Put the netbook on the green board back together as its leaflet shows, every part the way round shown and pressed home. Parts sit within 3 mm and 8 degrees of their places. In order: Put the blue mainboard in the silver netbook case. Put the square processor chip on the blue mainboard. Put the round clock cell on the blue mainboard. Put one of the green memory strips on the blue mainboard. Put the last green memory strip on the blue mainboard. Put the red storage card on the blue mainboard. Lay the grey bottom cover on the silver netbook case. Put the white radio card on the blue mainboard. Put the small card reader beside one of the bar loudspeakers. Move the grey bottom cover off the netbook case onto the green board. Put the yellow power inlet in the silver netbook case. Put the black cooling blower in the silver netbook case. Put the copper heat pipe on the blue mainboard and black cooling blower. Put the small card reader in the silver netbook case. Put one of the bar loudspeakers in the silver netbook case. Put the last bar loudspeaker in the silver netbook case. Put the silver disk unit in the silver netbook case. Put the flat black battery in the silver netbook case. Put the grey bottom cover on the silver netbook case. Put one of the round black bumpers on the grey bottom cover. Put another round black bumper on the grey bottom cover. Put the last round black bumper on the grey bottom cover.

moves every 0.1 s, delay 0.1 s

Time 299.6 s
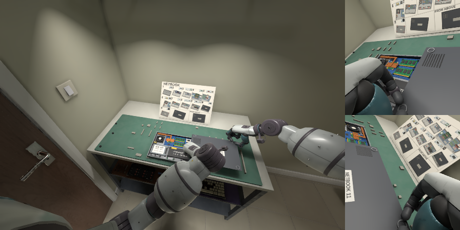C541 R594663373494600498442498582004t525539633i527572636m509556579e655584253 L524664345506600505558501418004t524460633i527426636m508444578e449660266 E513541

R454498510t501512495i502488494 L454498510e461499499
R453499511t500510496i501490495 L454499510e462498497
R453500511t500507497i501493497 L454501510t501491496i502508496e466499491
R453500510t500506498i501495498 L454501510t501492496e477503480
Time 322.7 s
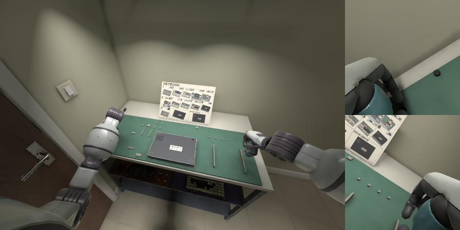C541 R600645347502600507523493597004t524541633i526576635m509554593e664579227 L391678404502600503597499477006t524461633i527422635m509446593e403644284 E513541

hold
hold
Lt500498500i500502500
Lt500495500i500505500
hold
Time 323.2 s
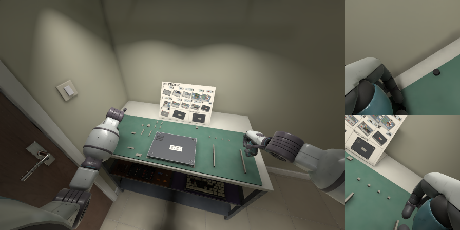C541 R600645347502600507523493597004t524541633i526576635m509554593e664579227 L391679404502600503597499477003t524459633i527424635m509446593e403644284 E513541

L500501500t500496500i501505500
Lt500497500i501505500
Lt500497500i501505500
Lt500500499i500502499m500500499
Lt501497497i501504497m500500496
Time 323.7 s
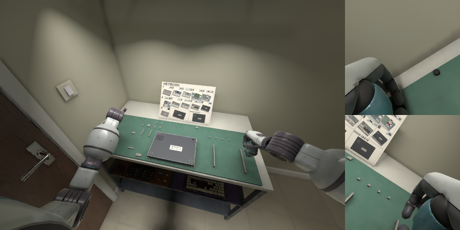C541 R600645347502600507523493597004t524541633i526576635m509554593e664579227 L391679405502600503597499477000t524456634i527429637m509446593e403644284 E513541

Lt501494496i501506496
Lm500500496
Lt501492497i501507497m500500496
Lm500500496
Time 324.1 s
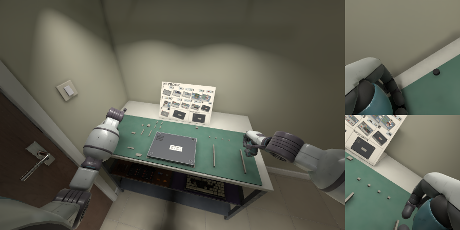C541 R600645347502600507523493597004t524541633i526576635m509554593e664579227 L391679404502600503597499477000t524456633i527429636m509446588e403644283 E513541

Lm500500496
Li501507496m500500496
L500498500
L500494500m500500496
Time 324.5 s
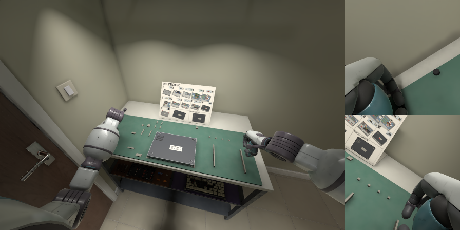C541 R600645347502600507523493597004t524541633i526576635m509554593e664579227 L391679404502600503597499477000t524456634i527429636m509446583e403644283 E513541

L501487500
L504479500500501500500
L514475499500505500500m500499498e495496503
L529475498500510500500e496498500
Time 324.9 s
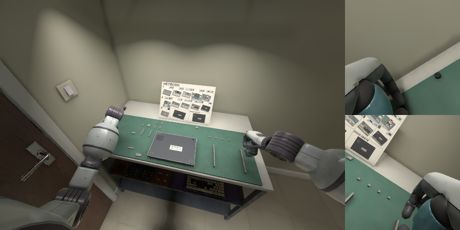C541 R600645347502600507523493597004t524541633i526576635m509554593e664579227 L392673404502600503597499476000t524456634i527429636m509445580e403643284 E513541

L544479497500515500500e500501498
L553483497499518500500
L558488497499520500500
L560492497499521499500
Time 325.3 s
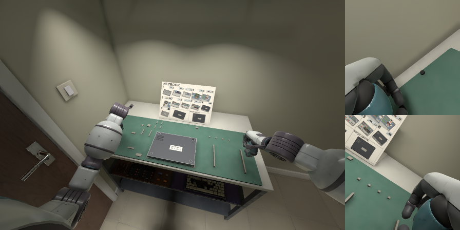C541 R600645347502600507523493597004t524541633i526576635m509554593e664579227 L410665403502600502590500456000t524456634i527429636m509445578e404644284 E513541

L561495496500522499500e507503498
L560496496500521499500e506502500
L560498496500521499500
L560500496499521499500
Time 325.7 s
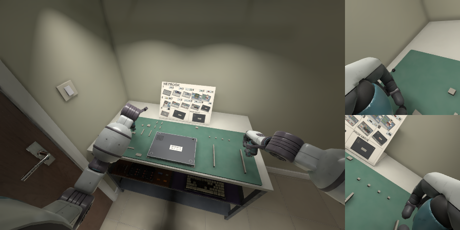C541 R600645348502600507523493597004t524541633i526576635m509554593e664579227 L435662402502600502573500431000t524456634i527429636m509445578e407646284 E513541

L561501497499522499500
L562502497500522499500e511502505
L559505497500521499500e510501505
L555507497500519499500e511502505
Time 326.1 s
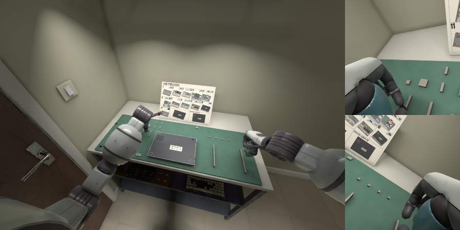C541 R600645347502600507523493597004t524541633i526576635m509554593e664579227 L459663400502600500549499413000t524456634i527429636m509445578e412647286 E513541

L546510498500516498500e511502503
L534516498500512498500
L519517499500507499500
L508516499
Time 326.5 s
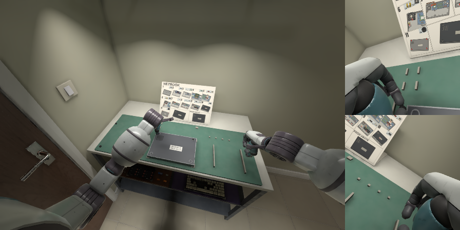C541 R600645347502600507523493597004t524541633i526576635m509554593e664579227 L476667399503600499530499405000t524456634i527429636m509445578e415648286 E513541

L501511500
hold
hold
hold
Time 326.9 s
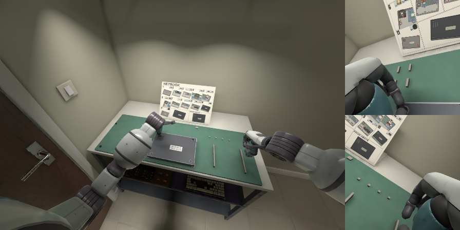C541 R600645347502600507523493597004t524541633i526576635m509554593e664579227 L477671398503600499529498404000t524456634i527429636m509445578e416648285 E513541

hold
L500501500
L500503500500501499500
L500504500
L500505500
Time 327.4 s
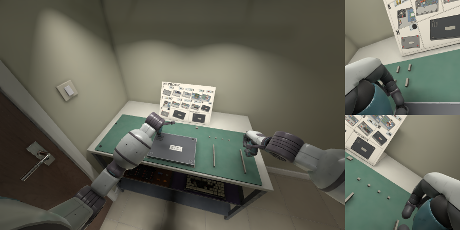C541 R600645347502600507523493597004t524541633i526576635m509554593e664579227 L477672398504600499528498404000t524456634i527429636m509445578e415648285 E513541

L500504500
L500504499
L500503500
L500503500
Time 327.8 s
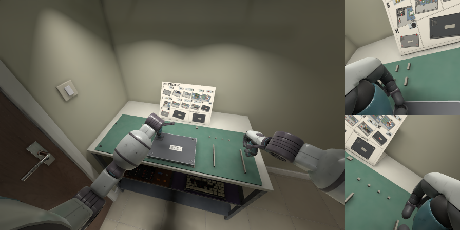C541 R600645347502600507523493597004t524541633i526576635m509554593e664579227 L477673399504600499528498404000t524456634i527429636m509445578e415649284 E513541

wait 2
L501501500t501496498i501504498
L501500500t501500500i500501500
Lt500501500i500499500
hold
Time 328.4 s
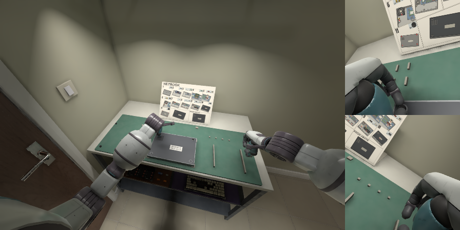C541 R600645347502600507523493597004t524541633i526576635m509554593e664579227 L477673398504600499528498404000t525457634i527429636m509445578e415649284 E513541

L500499500t500502500i500498500
L500498500t500502500i500498500
L500495500t500502500i499496500m500501502
L500492500m500501507
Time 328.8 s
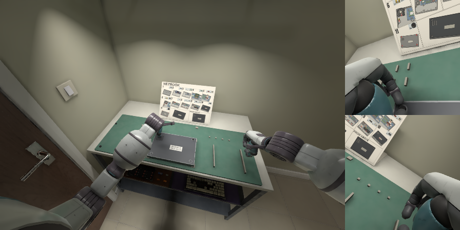C541 R600645347502600507523493597004t524541633i526576635m509554593e664579227 L477672398504600499528498404003t524459634i527426636m509445579e415648284 E513541

L499487500m500502509
L499485500m500501509
L500489500m500500507
Li500501500m500499505
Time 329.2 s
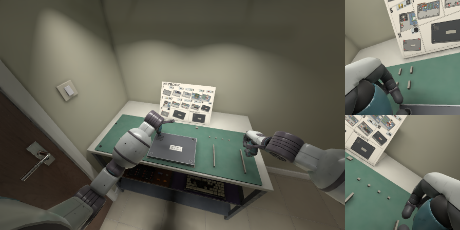C541 R600645347502600507523493597004t524541633i526576635m509554593e664579227 L477667398504600500528498404004t524459634i526424636m509447590e415648286 E513541

hold
hold
hold
L493499498500498500500t500501500i500498500
L484499495500496500500
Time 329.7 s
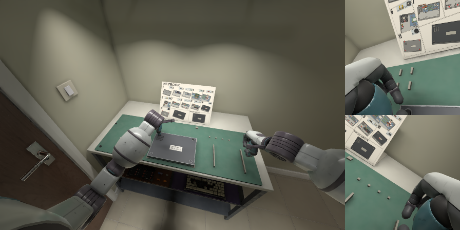C541 R600645347502600507523493597004t524541633i526576635m509554593e664579227 L477667398504600499529498404004t524460634i526424636m509446592e415648286 E513541

L472499492501494500500
L463499489500492500500e479500485
L452499486500489500500e474499481
L444499484500487500500e472499477
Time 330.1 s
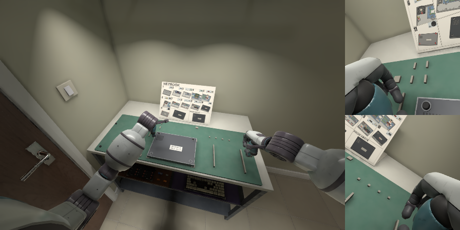C541 R600645347502600507523493597004t524541633i526576635m509554593e664579227 L462666394504600500540499408006t524460634i526423636m509446592e407648279 E513541

L439500482500486500500e472499473
L437501481500486500500
L437501481499486501500
L437502482499486501500
